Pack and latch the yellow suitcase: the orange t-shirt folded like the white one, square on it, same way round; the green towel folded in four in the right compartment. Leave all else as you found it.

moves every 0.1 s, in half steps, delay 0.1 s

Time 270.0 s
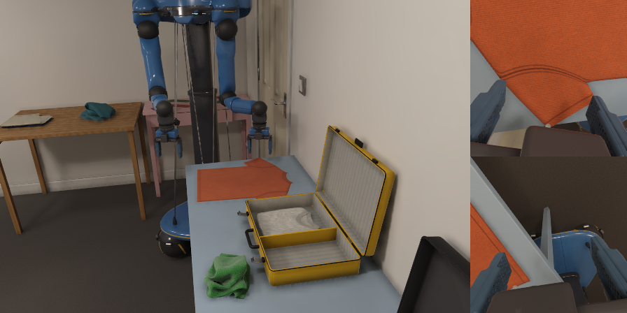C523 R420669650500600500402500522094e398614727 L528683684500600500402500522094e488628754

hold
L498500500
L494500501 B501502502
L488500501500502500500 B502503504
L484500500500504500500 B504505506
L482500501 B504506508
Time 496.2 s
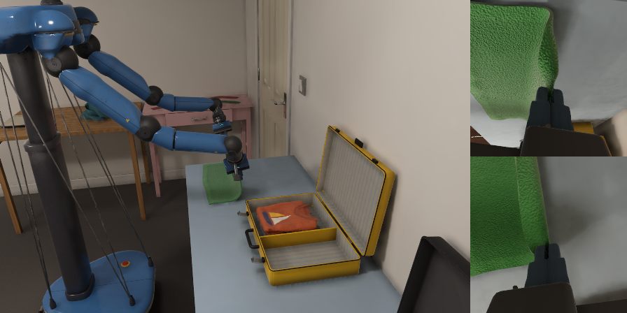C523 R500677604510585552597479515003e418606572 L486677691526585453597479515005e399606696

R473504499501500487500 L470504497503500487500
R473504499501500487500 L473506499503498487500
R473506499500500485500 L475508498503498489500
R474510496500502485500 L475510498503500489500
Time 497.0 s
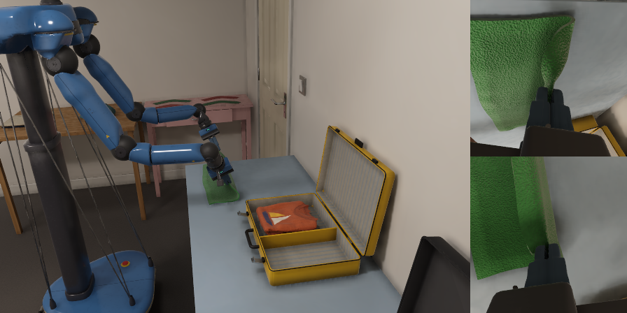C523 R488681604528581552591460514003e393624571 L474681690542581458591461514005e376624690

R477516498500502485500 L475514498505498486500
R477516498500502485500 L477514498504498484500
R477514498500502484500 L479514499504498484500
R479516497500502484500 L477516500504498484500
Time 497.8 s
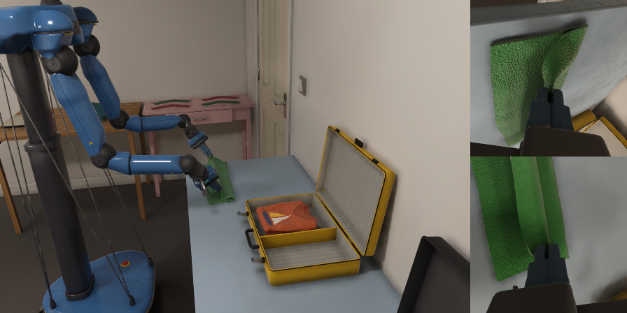C523 R478688603546572551580441512003e373631570 L464688690559572465580441513005e357631684

R483520498500502485500 L483522498504500484500
R485522498500502485500 L484522500502500485500
R487522497500502485500 L486522502503498487500
R489518499501502487500 L490518501503498489500
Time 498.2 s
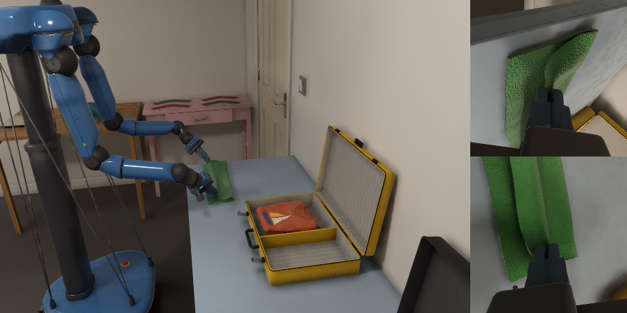C523 R475693602554566551572432511003e366633570 L461693689567566467572432511005e350633681

R494514500500500492500 L494512501504498491500
R496508499499500496500
L498502500
hold
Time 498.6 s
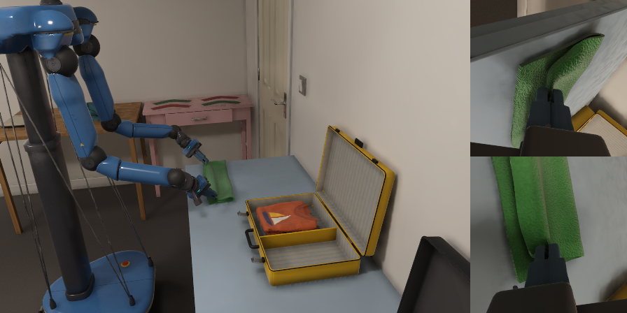C523 R473696602558563551569428511003e363633570 L459696689571563468569428511005e347633680

hold
R504498499 L504498501
R508498500 L507498502
R511498501 L509498502
R511498501 L513498501
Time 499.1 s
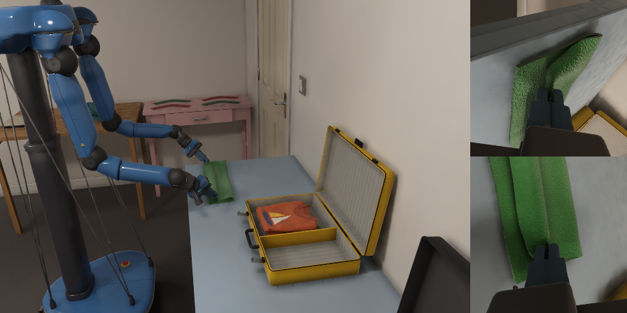C523 R474695602558563551569428511003e364633570 L460696689571563468569428511005e348633681

R513498501 L513498503
R513498501 L513498503
R511498501 L509498504
R506500500 L507498502
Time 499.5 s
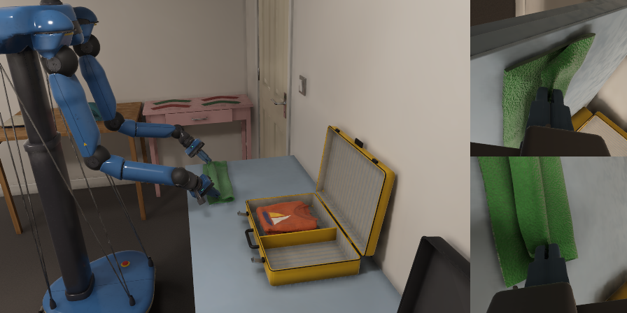C523 R477695603558563551569428511003e367633570 L463695690571563468569428511005e351633682

L502498501
hold
hold
R506494499500500500512 L504496501500500498510
R510490499500500500522 L509492502500500498520
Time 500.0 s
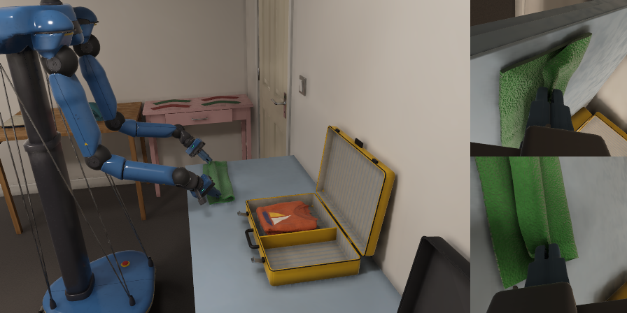C523 R478695603558563551569428511003e368633570 L464695690571563468569428511005e351632682

R506486499 L505486505500500500500
R499482494500500498524 L495482505500500500522
R486480487 L484478508
R477478483 L474478511500500500510
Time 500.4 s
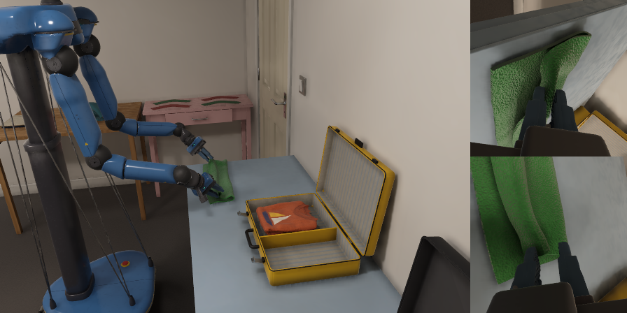C523 R479692602558563551569428511027e368633570 L465692690571563468569428511018e351632682

R475476482 L472478511
R479476483500500502503 L475476508
R487478491498502507500 L485478506502498508500
R495480497493504512503 L495478503506496515505
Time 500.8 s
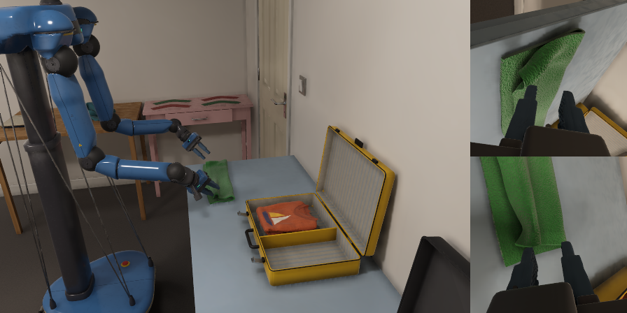C523 R474687598558563551569428511030e362633570 L459687693571563468569428511028e346633680

R500480500487506516500 L500478500507494519500
R500478502486508518503 L501478498508492523503
R500476506485508520500 L502478493508492523500
R502476510485508522503 L504476491508492523503
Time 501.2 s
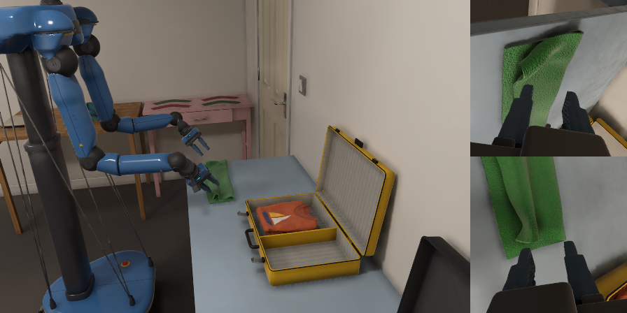C523 R473683598552573543577438513036e363633570 L458683693562574475578438511036e347633680

R505474513487508522500 L508474490508492525500
R508474516487508520500 L514474488508492525500
R510480514487506516500 L514480488507494519500
R507486511492504510500 L510486491505496511500
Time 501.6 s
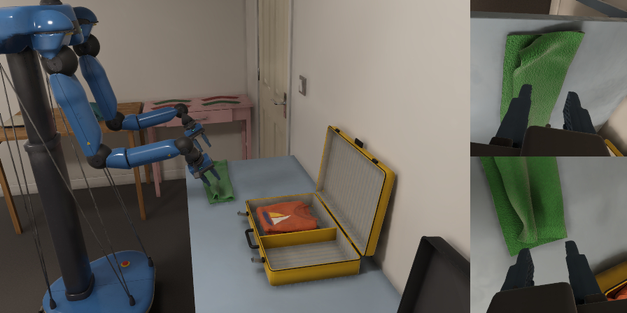C523 R474677601542585531587452514039e370632572 L460677691549586483587453513039e354632681

R501492506497502505500 L505490495501498506500
hold
R500498500500500500500
L498500500
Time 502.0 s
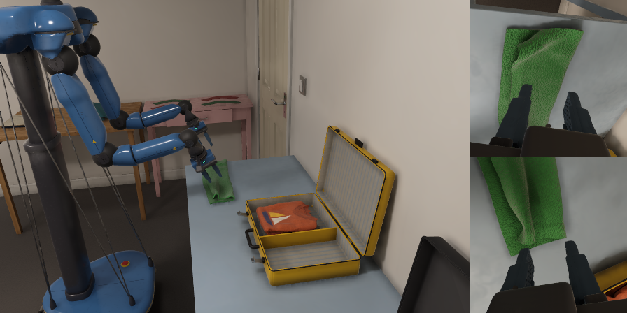C523 R475675602538588527589457514039e374631573 L462675689544589486589457514039e358631681

hold
R500500500
R500500500 L502500501
R500500502 L502502501
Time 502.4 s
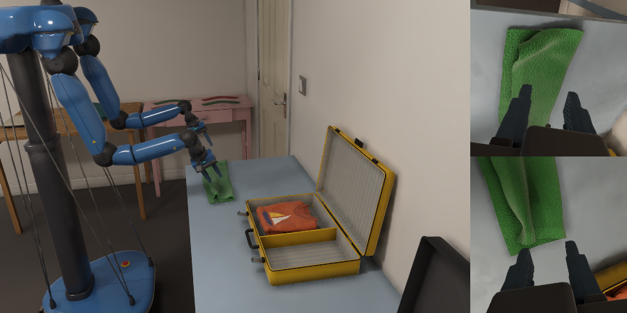C523 R475675602538588527589457514039e374631573 L461675689544588486589457514039e357631681

hold
R500500500
hold
hold
R500498508501508504503 L492496500502504501500
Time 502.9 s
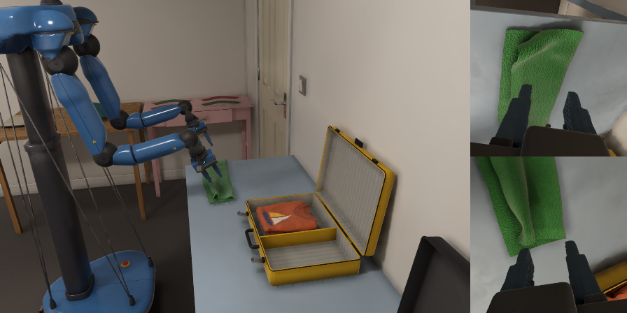C523 R475675603538588527589457514039e374631573 L462675690544588486589457514039e358631681

R500498516501518506505 L482492503505508503500
R500496525502526508500 L474490505508510506500
R500496531502530510504 L470490504508512508500
R501496535501532512500 L468488504508514508500
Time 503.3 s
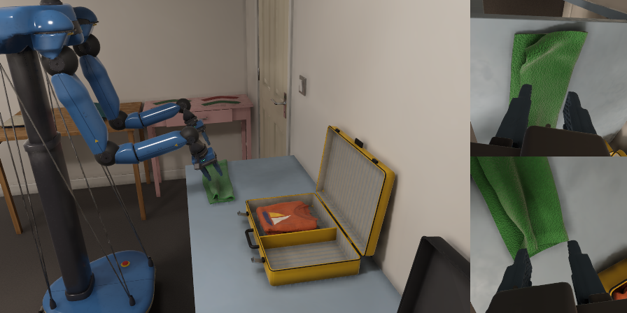C523 R475675607538590523592462499046e376631575 L458674690541590487591460506039e357632681

R500496533501534512503 L469488506510516508500
R500494533503534512500 L469488506510516508500
R500494533503534512500 L468488504510514508500
R500496533503534512500 L468486504510514508500
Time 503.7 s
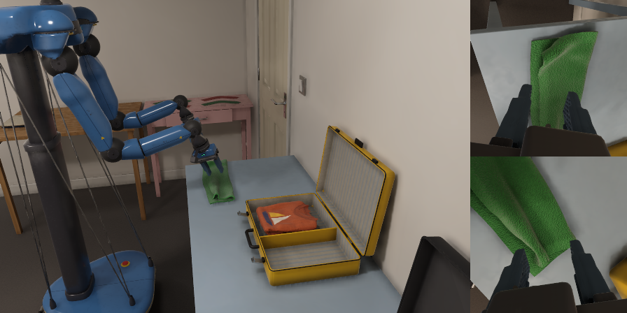C523 R476674614534593514592470475049e380629579 L450671691534593489594465493039e354632680

R500496533503534512505 L468488504508516508500
R500496533501534512500 L469488506508514508500
R500494533501534512500 L469486506510514508500
R499494535503534512500 L469486506510514508500
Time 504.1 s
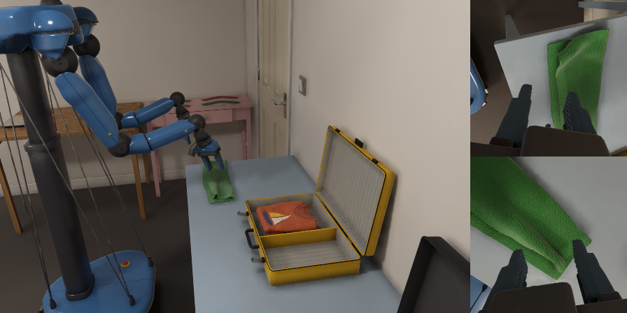C523 R476673622528596507584479451054e386626584 L443668693527596493594472480039e352632680

R499496535503534512505 L469488506510514508500
R498496533503532512500 L469488506510516508500
R499494535503532512500 L468488504508516508500
R498494533503534512500 L468488504508514508500
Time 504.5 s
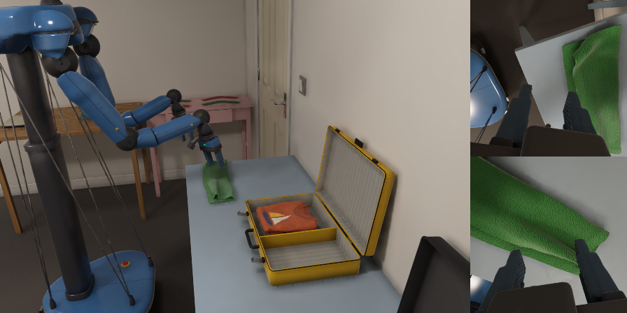C523 R475672629521598503570487430059e392622590 L436665694521598498592479467039e350633679

R501494535503534512505 L469486506510514508500
R499496535501534512500 L469486506510514508500
R499494535501534512500 L469488506510514508500
R499494535503534512500 L469488508510514508500
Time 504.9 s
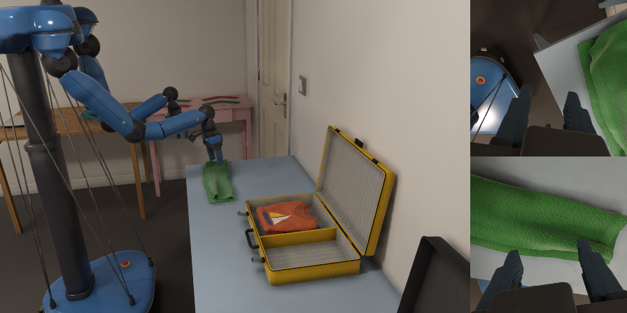C523 R475671637512599499550493414064e398617596 L429662695516599503589487456039e347633679

R499494535503534512505 L469486506508514508500
R499494535502532510500 L468486504508514508500
R498494533502532510500 L470488506510514508500
R499496527502526510500 L476490504508512506500
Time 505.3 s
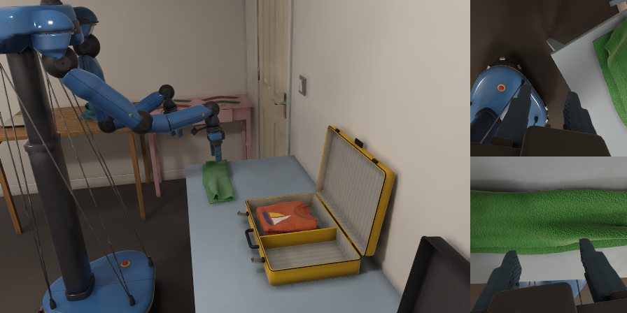C523 R475670645504600499527498404069e404610602 L422660696510599509584496445039e344634678

R499498519501518506500 L485494504505508503500
R498498509 L492498502502504501500
hold
hold
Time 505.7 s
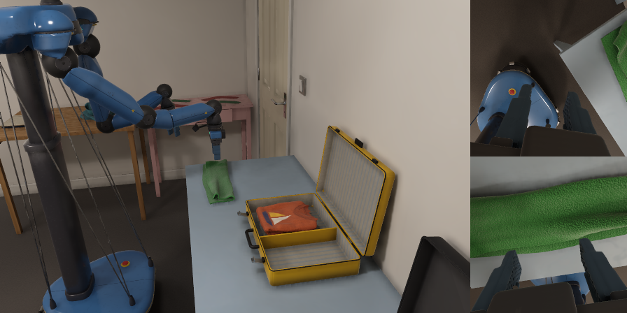C523 R475670649500600500515500401069e408606606 L419659697509599511581500441039e343634677

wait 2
R500500500
R500510500e502508501 L498508500e500510500
R500524500e502524501 L498524500e500526500
R500538500e502536500 L500540500e500538500
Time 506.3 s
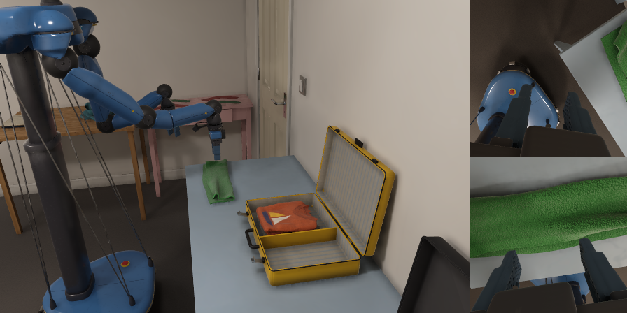C523 R475671649500600500516500401069e408606605 L419659697509599511581500441039e343634677

R500548500e502538501 L502550500e498540499
R500548500e502538501 L500546500e496540499
R500540500e502538500 L498538500e500540500
R500536500e502538500 L500538500e500540500
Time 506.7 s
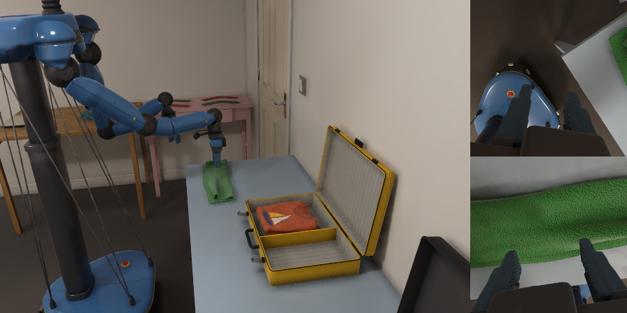C523 R475681649500600500516500401069e408615606 L419670697509599511581500441039e342643677

R500536500e502538500 L500536500e502538500
R500526500e500540500 L500526500e504538501
R500510500e500526500 L500510500e506524500
hold
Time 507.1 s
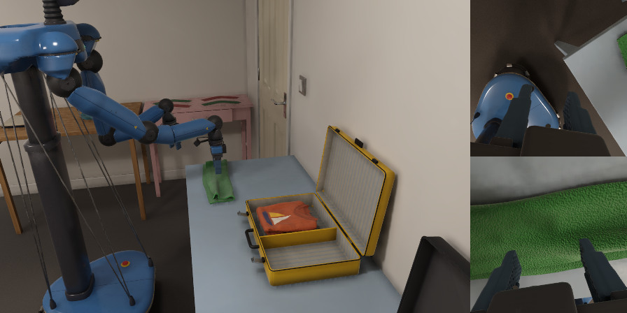C523 R475688649500600500516500401069e408623606 L419677697509599511581500441039e342652677

hold
hold
hold
R500506500
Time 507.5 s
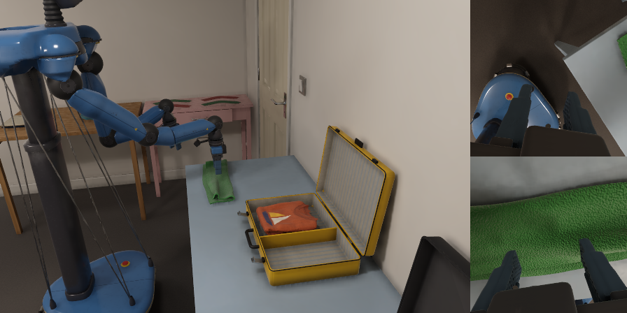C523 R475688649500600500516500401069e408624606 L419677697509599511581500441039e343652677

R500514500
R500520498
R500522498
R500524500
